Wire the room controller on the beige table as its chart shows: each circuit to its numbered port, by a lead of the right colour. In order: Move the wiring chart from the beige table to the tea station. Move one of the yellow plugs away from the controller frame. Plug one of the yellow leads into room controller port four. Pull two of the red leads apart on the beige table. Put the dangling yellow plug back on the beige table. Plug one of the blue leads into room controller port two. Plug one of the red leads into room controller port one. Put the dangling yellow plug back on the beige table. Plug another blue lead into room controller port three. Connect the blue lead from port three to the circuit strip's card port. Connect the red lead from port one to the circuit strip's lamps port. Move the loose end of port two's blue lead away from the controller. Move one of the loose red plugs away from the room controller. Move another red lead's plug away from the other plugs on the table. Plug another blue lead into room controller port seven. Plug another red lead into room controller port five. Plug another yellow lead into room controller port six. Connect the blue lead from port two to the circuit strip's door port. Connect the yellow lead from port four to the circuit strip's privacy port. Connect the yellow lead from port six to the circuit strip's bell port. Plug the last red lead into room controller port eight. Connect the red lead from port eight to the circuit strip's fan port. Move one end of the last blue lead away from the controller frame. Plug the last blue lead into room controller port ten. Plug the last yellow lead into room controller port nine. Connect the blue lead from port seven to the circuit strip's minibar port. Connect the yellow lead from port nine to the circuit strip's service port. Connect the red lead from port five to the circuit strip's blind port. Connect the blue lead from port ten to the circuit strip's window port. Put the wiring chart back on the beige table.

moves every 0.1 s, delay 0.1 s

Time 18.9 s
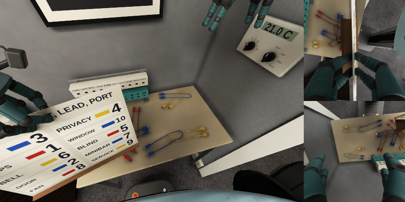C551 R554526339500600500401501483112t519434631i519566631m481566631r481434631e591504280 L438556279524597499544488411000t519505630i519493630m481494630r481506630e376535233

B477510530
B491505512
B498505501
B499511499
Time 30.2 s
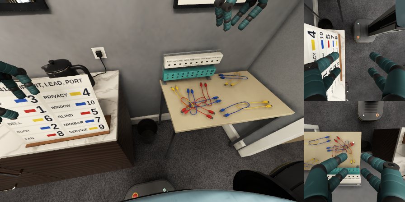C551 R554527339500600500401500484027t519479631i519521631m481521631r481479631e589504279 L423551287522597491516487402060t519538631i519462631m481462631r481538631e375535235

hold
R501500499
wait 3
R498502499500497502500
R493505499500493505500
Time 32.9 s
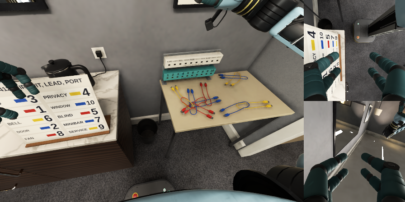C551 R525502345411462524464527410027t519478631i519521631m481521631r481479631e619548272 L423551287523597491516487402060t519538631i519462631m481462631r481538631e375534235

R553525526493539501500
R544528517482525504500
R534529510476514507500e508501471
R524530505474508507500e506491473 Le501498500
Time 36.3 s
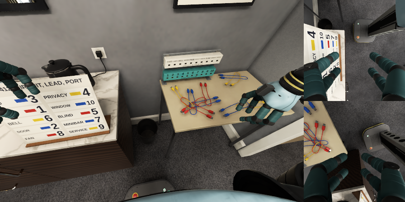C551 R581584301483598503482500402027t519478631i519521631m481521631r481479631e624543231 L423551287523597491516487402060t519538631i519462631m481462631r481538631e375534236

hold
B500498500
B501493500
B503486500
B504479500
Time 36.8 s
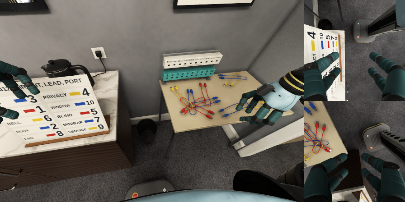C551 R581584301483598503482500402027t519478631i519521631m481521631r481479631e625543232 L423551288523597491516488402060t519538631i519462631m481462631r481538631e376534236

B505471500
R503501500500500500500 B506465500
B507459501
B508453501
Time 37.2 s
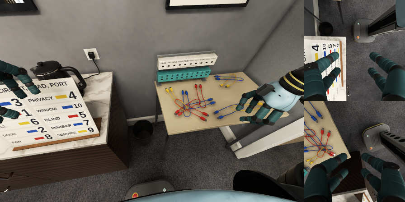C551 R581584301483599503482500402027t519478631i519521631m481521631r481479631e624543232 L423551287523597491516487402060t519538631i519462631m481462631r481538631e376534236

B509448500
B510444500
B511440500
L502499499 B512436501
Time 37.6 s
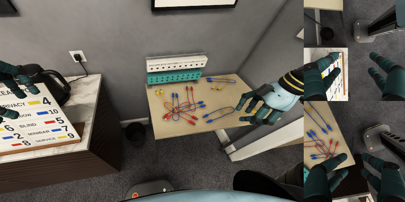C551 R581584301483599503482500402027t519478631i519521631m481521631r481479631e624543232 L423551287523597491516487402060t519538631i519462631m481462631r481538631e376534236

B512434501
B512432501
B512432500
B512432500
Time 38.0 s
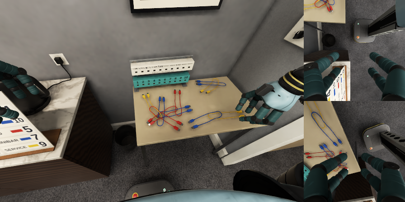C551 R581584301483598503482500402027t519478631i519521631m481521631r481479631e624543232 L423551287523597491516487402060t519538631i519462631m481462631r481538631e375534236

R500499499 B512432500
B511433501
B511436501
B511439500
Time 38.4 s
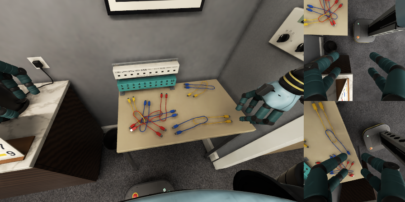C551 R581584301483598503482500402027t519478631i519521631m481521631r481479631e623543231 L423551287522597491516487402060t519538631i519462631m481462631r481538631e375534235

B510442500
B509447501
B509452501
B508457500
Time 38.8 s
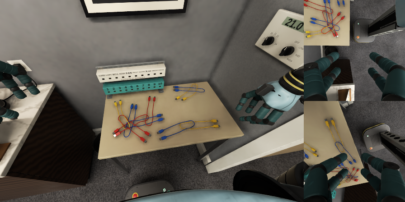C551 R581584301483598503482500402027t519478631i519521631m481521631r481479631e623543232 L423551287522597491516487402060t519538631i519462631m481462631r481538631e374534235

B506463500
B505470500
B504477500
B503484500
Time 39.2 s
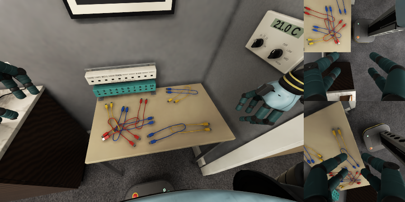C551 R580584301483598503482500402027t519478631i519521631m481521631r481479631e623543231 L423551287522597491516487402060t519538631i519462631m481462631r481538631e374534235

B502491500
B503497500
B511500500
B524500500
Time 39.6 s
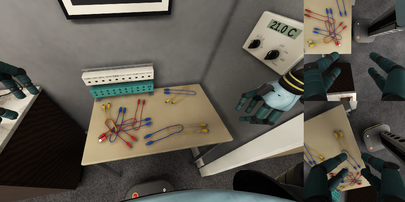C551 R581584301483598503482500402027t519478631i519521631m481521631r481479631e623543233 L423551287522597492516488402060t519538631i519462631m481462631r481538631e375535237

B537499500
B546498500
B551498500
B553498500
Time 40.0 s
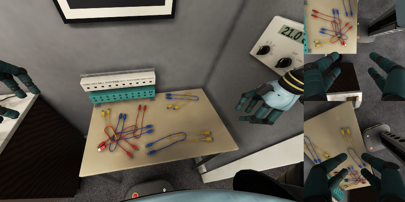C551 R581584301483598503482500402027t519478631i519521631m481521631r481479631e624543232 L423551288522597491516487402060t519538631i519462631m481462631r481538631e375534236

B550499501
B543499501
B533499500
B521499500
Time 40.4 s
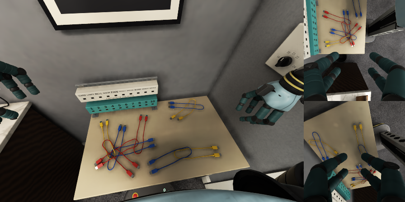C551 R581584300483599503482500402027t519478631i519521631m481521631r481479631e624543230 L423551287523597491516487402060t519538631i519462631m481462631r481538631e376534234

hold
hold
hold
hold
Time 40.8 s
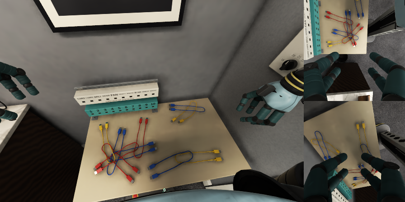C551 R581584300483598503482500402027t519478631i519521631m481521631r481479631e624543231 L423551287522597492516488402060t519538631i519462631m481462631r481538631e375535236

hold
hold
hold
hold
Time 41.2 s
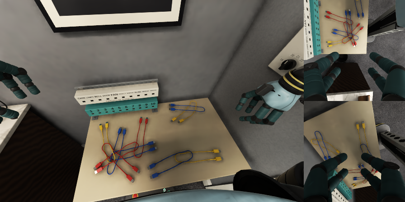C551 R581584301483599503482500402027t519478631i519521631m481521631r481479631e624543231 L423551287523597491516487402060t519538631i519462631m481462631r481538631e375534235

hold
hold
hold
Rt500498500i500502500m500502500r500498500 L500510503500504501500t500498500i500503500m500502500r500498500
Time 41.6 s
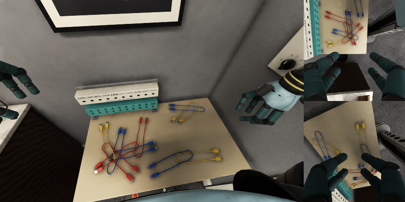C551 R581584301483598503482500402027t519478631i519521631m481521631r481479631e624543232 L423551287523597491516487402060t519538631i519462631m481462631r481538631e375534236

Rt500486500i500514500m500514500r500486500 L501522507501508501500t500488500i500512500m500512500r500488500
Rt500475500i500526500m500526500r500474500 L501538512502514502500t500488500i500512500
Rt500467500i500534500m500534500r500466500 L501550516502518503500t500488500i500512500m500512500r500488500
Rt500469499i500533499m500533499r500467499 L501558519503521504500t500497499i500505499m500505499r500495499
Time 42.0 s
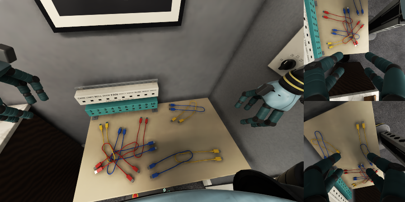C551 R581584301483598503482500402074t519454632i519544632m481544632r481456632e624543232 L423562291519598489502489401036t519526631i519473631m481473631r481527631e375537238

Ri500522499 L501561520503522504500t500488497i500519495m500519495r500481495
Rm500512499 L501561521504523503500t500496500i500506499m500506499r500494499e501509512
L501561520504523503500t500488497i500518494m500518494r500482494
Rr500498500 L500560520504523503500t500504501i500495502m500495502r500505502
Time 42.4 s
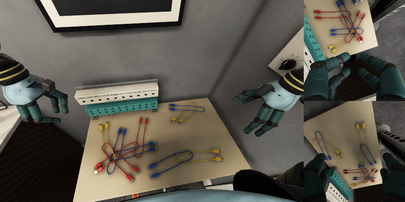C551 R581584301483598503482500402112t519434631i519566631m481566631r481435631e624543231 L424583299512598488476491403015t519517629i519485628m481486628r481514628e375540242

L500561520504523503500t500505502r500507503
L499561520505523503500
L499561520505523502500t500502501
L499561520506523502500e507514520
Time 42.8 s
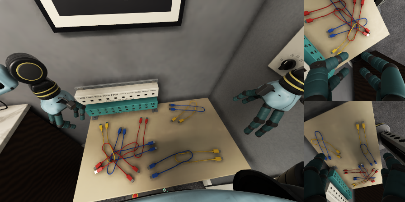C551 R581584301483598503482500402112t519434631i519566631m481566631r481434631e624543231 L424604306506599489451493413026t519521631i519480631m481480631r481521631e377545249

L499561520505522502500e508514521
L499561521506522501500e509514521
L498561521506522501500
L498561521506523501500m500499500
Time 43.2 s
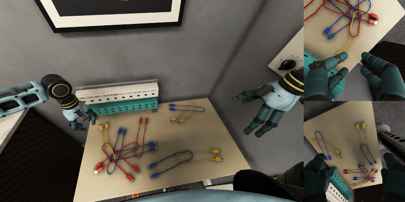C551 R581584301483598503482500402112t519434631i519566631m481566631r481434631e624543231 L423626313502600493430496429026t519521631i519479631m481479631r481521631e380551257

L497561521506522501500
L498559519505520500500
L498556516505517500500
L498546510504512500500e512517514
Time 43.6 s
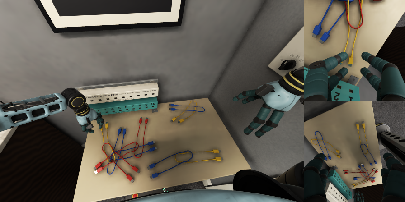C551 R581584301483598503482500402112t519434631i519566631m481566631r481434631e624543231 L423646320501600497415499448026t519521631i519479631m481478631r481521631e385559264

L499534505
L499519501
hold
hold
